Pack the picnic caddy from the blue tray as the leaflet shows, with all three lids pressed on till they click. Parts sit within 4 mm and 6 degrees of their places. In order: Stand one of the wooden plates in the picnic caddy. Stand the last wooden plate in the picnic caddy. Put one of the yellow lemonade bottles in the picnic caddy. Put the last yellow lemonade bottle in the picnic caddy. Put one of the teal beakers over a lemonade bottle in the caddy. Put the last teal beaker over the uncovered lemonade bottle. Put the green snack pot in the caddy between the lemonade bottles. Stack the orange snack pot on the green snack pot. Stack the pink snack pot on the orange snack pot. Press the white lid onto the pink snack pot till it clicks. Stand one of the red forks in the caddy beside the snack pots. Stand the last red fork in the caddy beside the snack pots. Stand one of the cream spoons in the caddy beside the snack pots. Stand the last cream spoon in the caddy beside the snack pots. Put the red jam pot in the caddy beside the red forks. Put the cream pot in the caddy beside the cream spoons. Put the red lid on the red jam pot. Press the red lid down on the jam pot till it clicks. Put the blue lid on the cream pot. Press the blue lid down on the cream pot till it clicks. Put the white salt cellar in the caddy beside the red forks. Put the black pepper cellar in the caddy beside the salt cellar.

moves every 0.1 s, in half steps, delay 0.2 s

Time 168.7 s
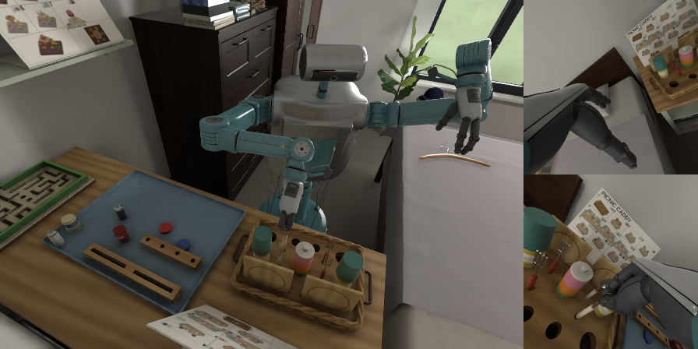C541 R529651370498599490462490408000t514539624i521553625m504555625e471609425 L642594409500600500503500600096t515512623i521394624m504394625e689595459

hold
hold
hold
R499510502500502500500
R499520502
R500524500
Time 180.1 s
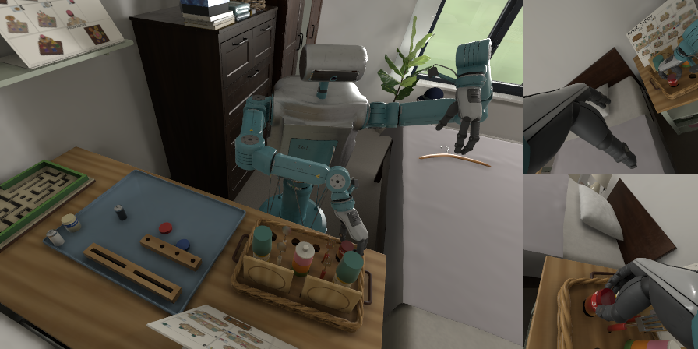C541 R577666365500600500546500411032t516522624i521569625m504570625e499618416 L642594409500600500503500600096t515512623i521394624m504394625e689595459

R500504500499500502500t500506499
R501512498496500505500t500510498i500495499m500497499
R503518499494500505500t500509499
R502518501497500503500t500506499i500496499m500498499
R500520500
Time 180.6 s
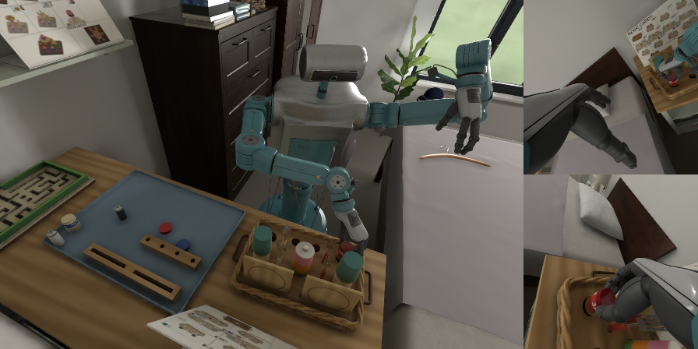C541 R577668364498600498546499411032t515522624i522569626m504570625e499619416 L642594409500600500503500600096t515512623i521394624m504394625e689595459

R500524500t501505499i499497499
R500526500i499498500
R500524500
R500518500t500507499i500495499
R500508500
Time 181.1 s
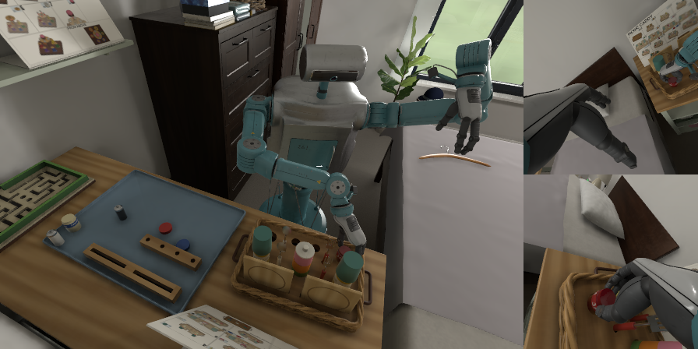C541 R577674364497600497546499411033t516522624i521569626m504570625e500623416 L642594408500600500503500600096t515512623i521394624m504394625e689595459

Ri500496499
Rt500506499
hold
Rt500503500i500498500m500499500
R500500500t501500500i500499500m500499500
Rt500499500i500501500m500501500
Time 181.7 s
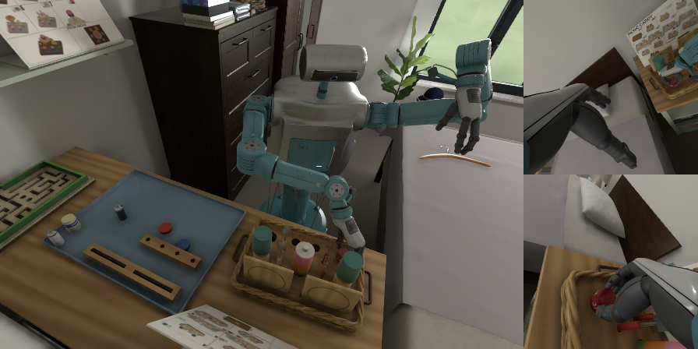C541 R577676364497600497546499411034t515521625i522569626m503570625e500623416 L642594409500600500503500600096t515512623i521394624m504394625e689595459

Rt500498500i500502500m500502500
Rt500498500i500503500m500503500
Rt500497500i500503500m500503500
Rt500494500i500508500m500507500
R500498500
hold
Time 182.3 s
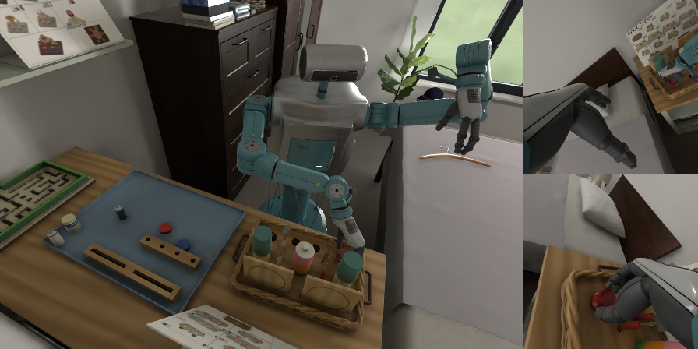C541 R577676364497600497546499411042t515517624i522574626m503575625e500623416 L642594409500600500503500600096t515512623i521394624m504394625e689595459

hold
R500484500m501501500
R500466500
R500456500
R500458500e500472500
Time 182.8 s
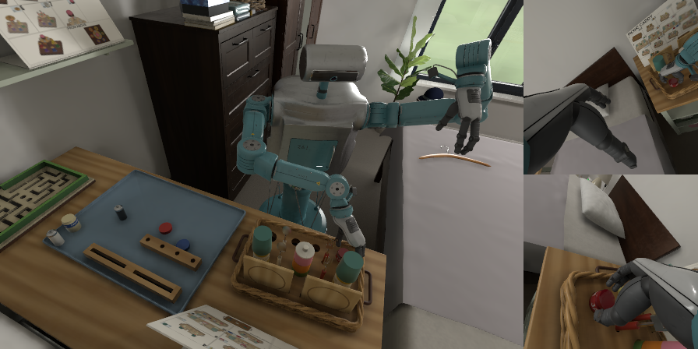C541 R577672364497600497546499411050t515514624i522579626m504580625e500621416 L642594408500600500503500600096t515512623i521394624m504394625e689595459

R500472500
hold
hold
hold
B500497503
B498487510
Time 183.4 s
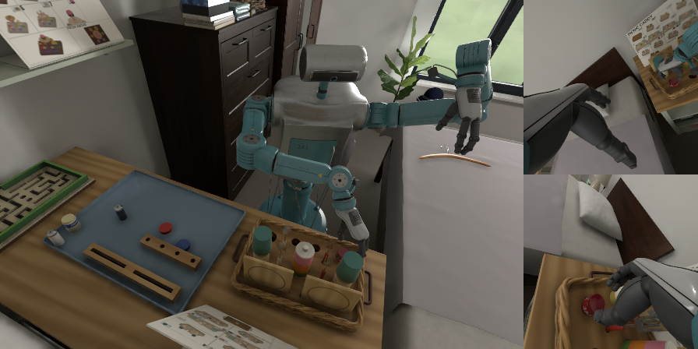C541 R577666364497600497546499411051t515514624i522579626m504580625e500617416 L642594409500600500503500600096t515512623i521394624m504394625e689595459

B495473520
B492460529
B490450537
B490444542
B490442543
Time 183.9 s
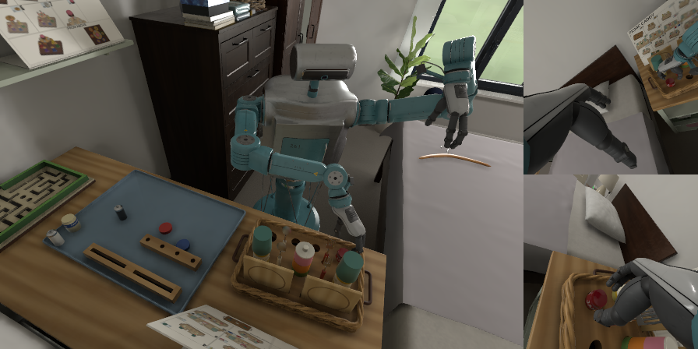C541 R574666369497600497553499415051t515514624i522579626m504580625e492617414 L635594419500600500494500600096t515512623i521394624m504394625e677595473

B490444542
B491450538
B493459532
B495470523
B497483513
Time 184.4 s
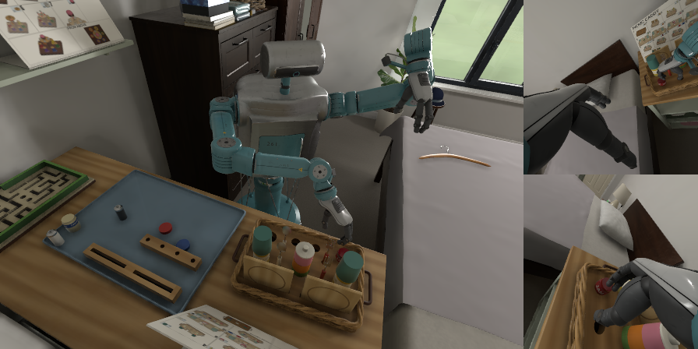C541 R567666377498600496565499424051t515514624i522579626m504580625e480617409 L619594436500600500479500598096t515512623i521394624m504394625e653595496

hold
hold
hold
hold
hold
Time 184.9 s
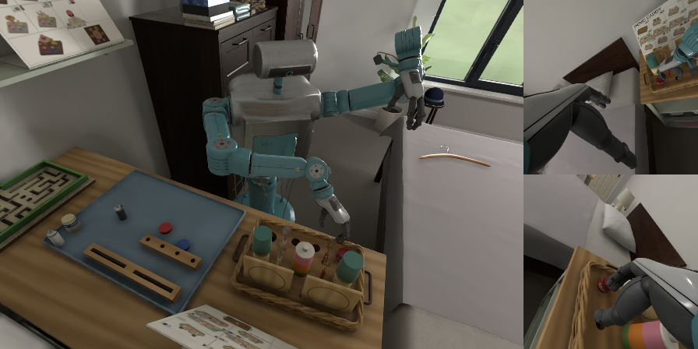C541 R566666378498600496567499426051t515514624i522579626m504580625e478618408 L618594438500600500476500597096t515512623i521394624m504394625e650595499

hold
hold
R498472499t500498500i499502500m500502500
R493442502
R477420505i500502500
R457414509
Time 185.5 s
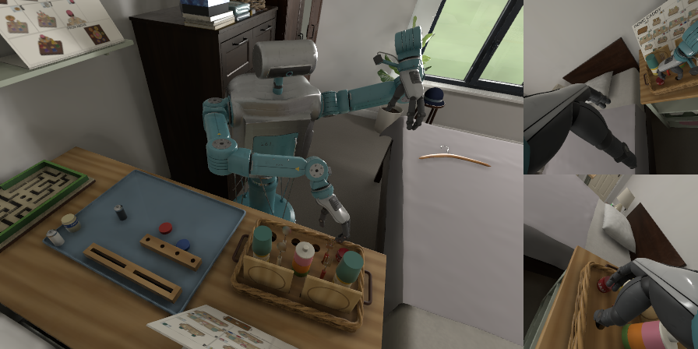C541 R566662378498600496567499426052t515513624i521580626m504581625e478615408 L618594438500600500476500597096t515512623i521394624m504394625e650595499

R431426514500502500500e435458498
R410446518500504500500e414466500
R397466520502504501500e405482503
R391484520502506501500e396494509
R388496521502506501500
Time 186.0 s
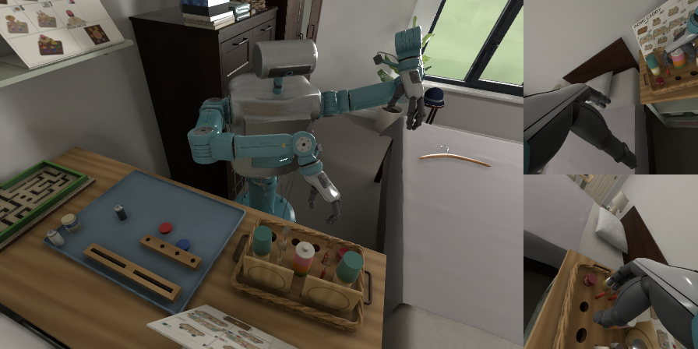C541 R549644381498600496566498425054t515512624i521581626m504582625e459606408 L618594438500600500477500597096t515512623i521394624m504394625e650595499

R388504521502508501500
R388506521502510501500
R388508521501512503500
R387506519501514503500e403508547
R388506517502516501500e405508556
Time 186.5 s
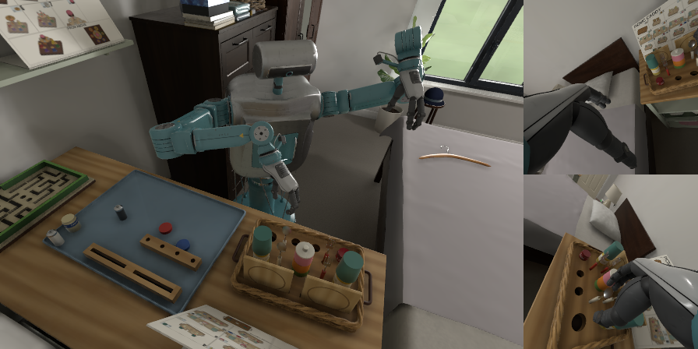C541 R519643387498600496560498420054t515512624i521581626m504582625e431608415 L618594438500600500477500597096t515512623i521394624m504394625e650595499

R388506515502518501500e407514563
R388508515502520501500e415514570
R389506513502522501500
R389504513502524501500
R388504511502526501500
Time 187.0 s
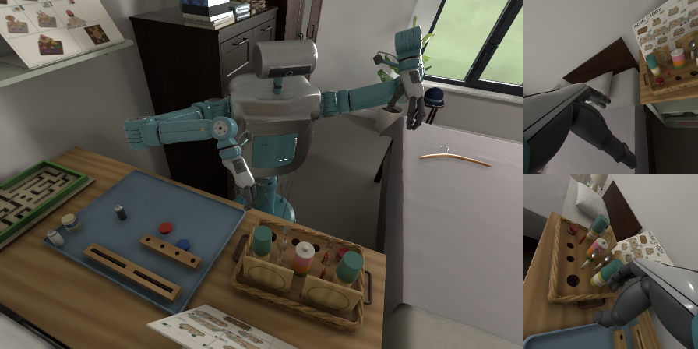C541 R489644391498600497546498411054t515512624i521581626m504582625e406612432 L618594438500600500477500597096t515512623i521394624m504394625e650595499

R388506511502528501500
R388506509500530500500
R389504507500532500500
R387504506502534501500
R387504504502538501500
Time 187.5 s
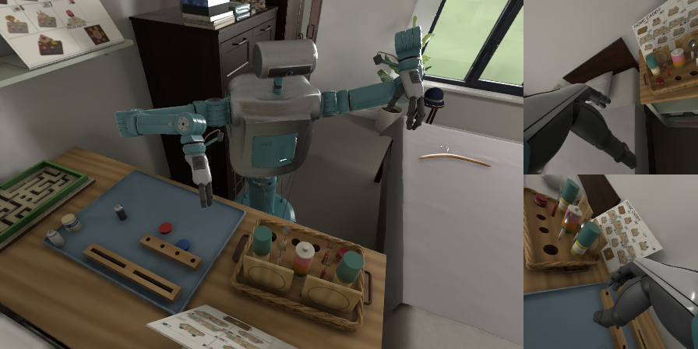C541 R459646393498600498522499402054t515512624i521581626m504582625e392617456 L618594438500600500477500597096t515512623i521394624m504394625e650595499

R389506505499538502500
R392506504499538502500e488516559
R394504502500540500500e493516548
R398504499500540500500e496512539
R399504500500538500500
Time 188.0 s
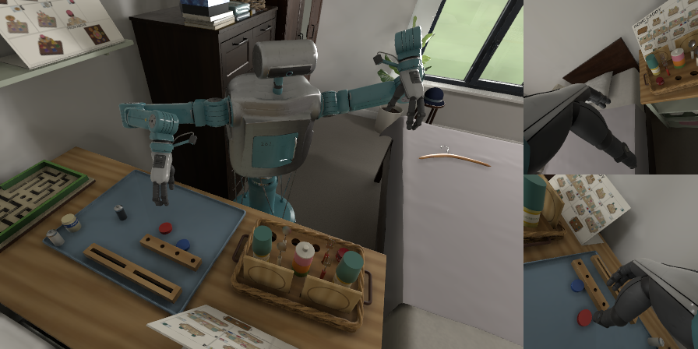C541 R429647394498600500487499401054t515512624i521581626m504582625e387621473 L618594438500600500476500597096t515512623i521394624m504394625e650595499

R402504498500538500500
R404504499500540500500
R404504497500540500500
R404504497500538500500e500502506
R404504497500538500500e499504502
